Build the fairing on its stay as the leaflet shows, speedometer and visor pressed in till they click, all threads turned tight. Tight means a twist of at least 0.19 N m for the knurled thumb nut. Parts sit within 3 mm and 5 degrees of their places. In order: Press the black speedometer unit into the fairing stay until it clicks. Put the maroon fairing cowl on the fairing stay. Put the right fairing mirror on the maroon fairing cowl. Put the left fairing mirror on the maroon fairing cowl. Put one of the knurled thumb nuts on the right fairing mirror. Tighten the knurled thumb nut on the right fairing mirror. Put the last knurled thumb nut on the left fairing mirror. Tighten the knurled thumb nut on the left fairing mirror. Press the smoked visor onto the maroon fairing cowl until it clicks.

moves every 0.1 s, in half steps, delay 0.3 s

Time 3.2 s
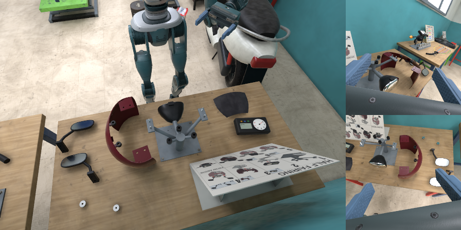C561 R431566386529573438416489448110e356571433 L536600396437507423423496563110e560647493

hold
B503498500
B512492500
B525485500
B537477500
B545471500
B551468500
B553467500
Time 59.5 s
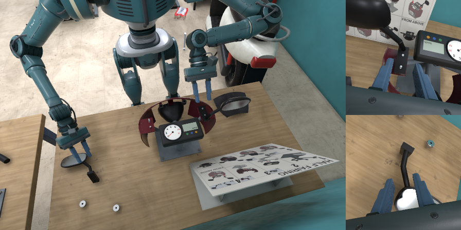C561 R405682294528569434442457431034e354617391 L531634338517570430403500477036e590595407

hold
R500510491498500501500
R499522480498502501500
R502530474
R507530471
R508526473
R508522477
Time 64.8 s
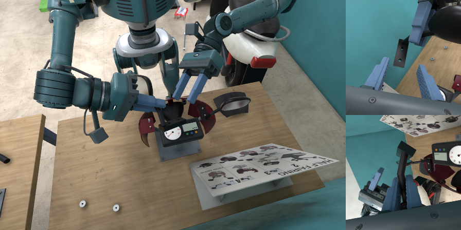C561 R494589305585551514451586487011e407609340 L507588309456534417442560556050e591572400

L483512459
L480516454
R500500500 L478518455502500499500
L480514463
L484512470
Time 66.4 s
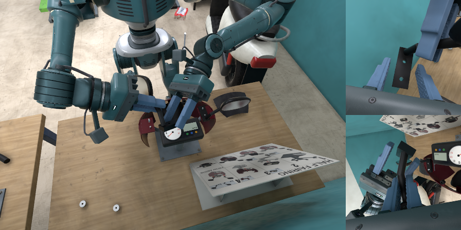C561 R494589305585551514451586487011e407609340 L500593294457537418443560557037e582574387

hold
hold
R500500500500500500523
hold
hold
L500498500
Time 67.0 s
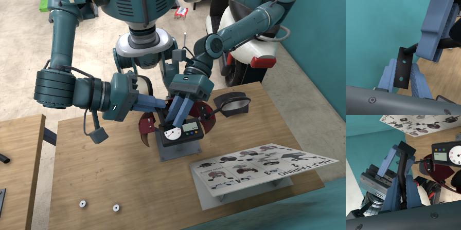C561 R494589305585551514451586487014e407609340 L500593294457537418443560557025e581574387

hold
hold
R493496499
R480488497
R460476492e486490496
R440466489e477484494
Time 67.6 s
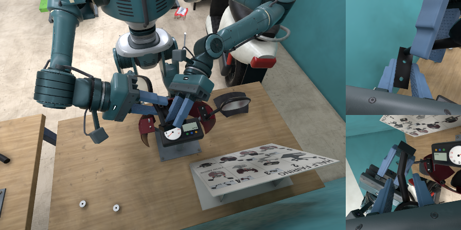C561 R494589305585551514451586487034e407609340 L500593294457537418443560557025e581574387

R423458484493498499500e466480496 L497496504506496503500
R414456480483494498500e478488498 L495490507515490508500e494478494
R418460478475492495500e459478499 L491490512523484513500e489474488
R429464482469490494500 L487496514527480513500
R440466485465490494500 L481502515528478514500
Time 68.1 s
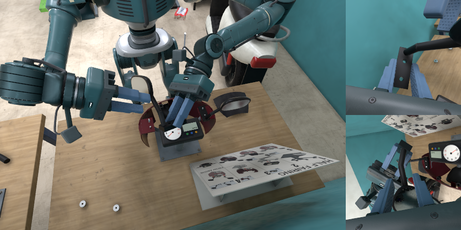C561 R479581302585551513451586483034e401605339 L500593294458538418441557557025e581572387

R450470488465490494500 L477506517527476513500
R460472490464490497500 L477512517525474514500
R467476493464490497500 L475516518523474513500
R468478495464492497500 L474520519523472513500
R472482495466492496500 L472522520523472513500
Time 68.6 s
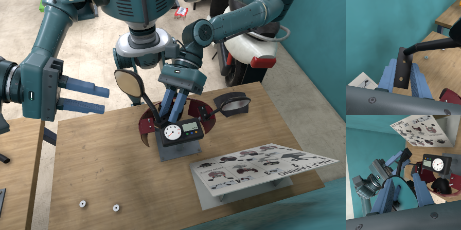C561 R463572298587549506459579455034e391601340 L495593298468553422425536555025e575569381

R478484496465492498500 L471524518520470512500
R481486499463492499500 L471526518517468511500
R484488500463492499500e494508506 L471528518515468510500
R487492500463492499500 L470532521515468510500e455504475
R494496501463492499500 L467536520514466509500
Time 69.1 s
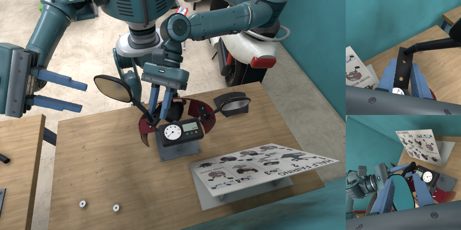C561 R455566296588547497465561429034e386600341 L488599303481565427409517539025e565570374

R496502502463492499500 L466540521512464509500
R501508506464492501500 L464546522509464509500
R509516509463494504500 L464554522506464508500
R519528510463494504500 L461564521504464507500
R528542514463494504500 L458576523504466507500
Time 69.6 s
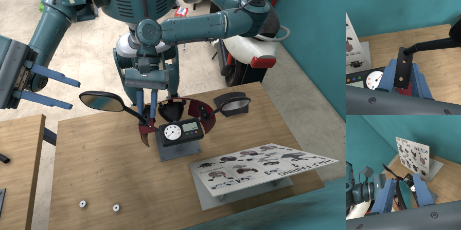C561 R453566297589544487471533410034e385604343 L479609308497573432401506510025e551573367

R533550514470494503500 L461582521503472505500
R533548514479496502500 L471584518500480504500
R526536511487498500500 L483574511499488503500
R513518507 L497554506
L501532502
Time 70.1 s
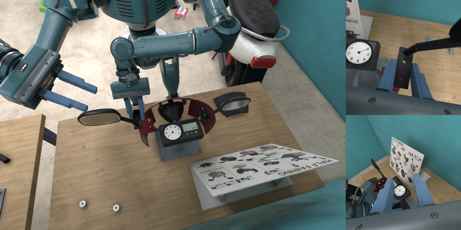C561 R459575300588541479475504403034e384613349 L469628314513577437402501481025e535585364

L503514501
hold
hold
hold
L511502503
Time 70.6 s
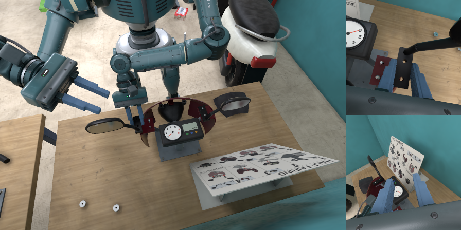C561 R461579301589541477475500403034e384615351 L469638315515576437403500477025e534589365

L522504507501498502500
L533508512
L537510514501498502500
L536512512
L528512510501500502500
L516514505
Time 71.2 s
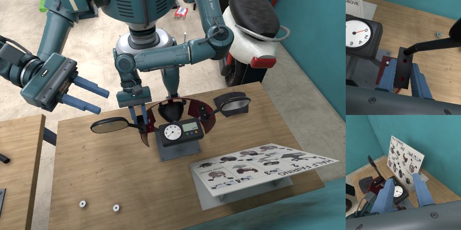C561 R461579301589541477475500403034e384615351 L474639316515577438403500476025e540590366

L505518502
L500520500
L498520501
L498518501
L498514501
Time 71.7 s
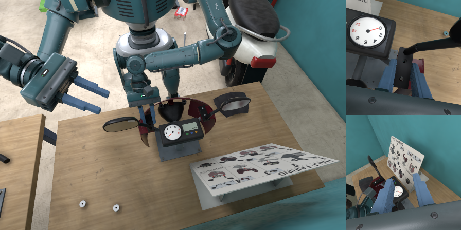C561 R461579301589541477475500403034e384615351 L479643318515577438403499476025e544592367

hold
hold
hold
L500504500500500500511
hold
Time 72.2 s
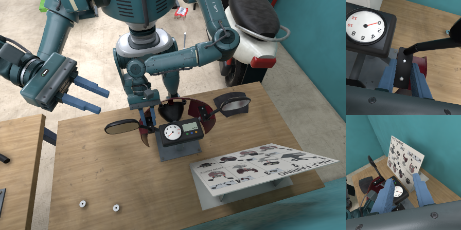C561 R461579301589541477475500403034e384615351 L479646318515577438403499476025e543594368

hold
hold
L500498504
L498488513
L495468521
L495446528e502470495
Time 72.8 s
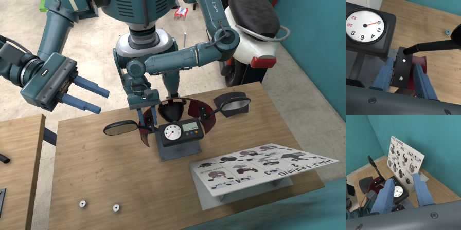C561 R461579301589541477475500403034e384615351 L478646318515577438403499476036e543594368

L495440528
L495452521
L497472511
hold
hold
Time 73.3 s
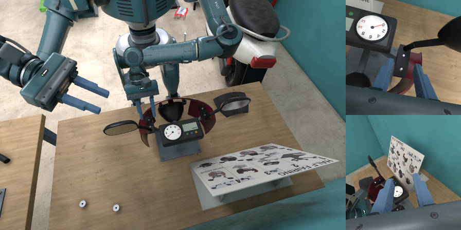C561 R461578301589541477475500403034e384615351 L477636324515577438403499476036e544588367

L500500500
hold
B499498503
B498492511
L500500500 B497483521
B496475530
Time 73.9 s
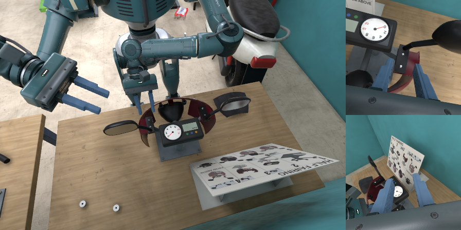C561 R461579301589541477475500403034e384615351 L477633325515577438403499476036e543587367

B496471535
B496471536
B496475532
B497482524
B499491512
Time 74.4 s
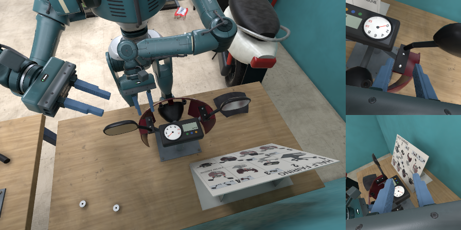C561 R463579299590541487486500401034e381615341 L476633325521577440406499466036e538587373

hold
hold
hold
hold
hold
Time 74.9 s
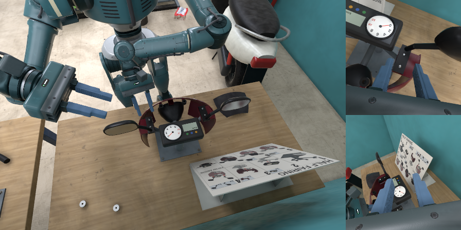C561 R465579298591541491490500400034e381615337 L476633325524577441408499462036e536587376

hold
R497512490502500504516
R494526476506502506500
R486550457509506513500
R480572442515508519500
R476586438518512525500
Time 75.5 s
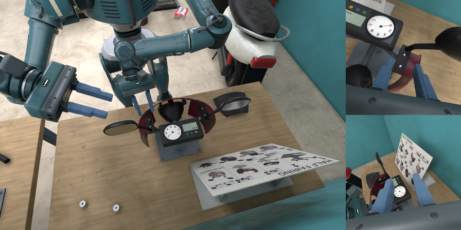C561 R464580297590542491490501401043e380615337 L476633325524577441408499462036e536587376

R474592439516514525500
R472594444513518525500e496500502
R471596445511520526500e497504504
R471598450509522525500e498506505
R471598450507524521500e496510509
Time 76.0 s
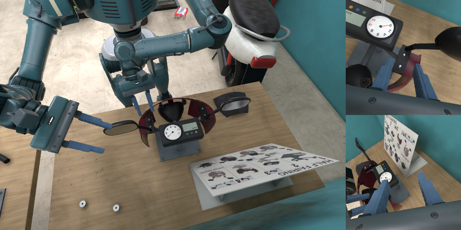C561 R459600283580559490480511403050e378613336 L476633325524577441408499462036e536587376

R470598453503526519500e495514512
R469600455502528517500e496518514
R470598457499530514500e498520517
R472598461498530513500e500524521
R471598463494530510500
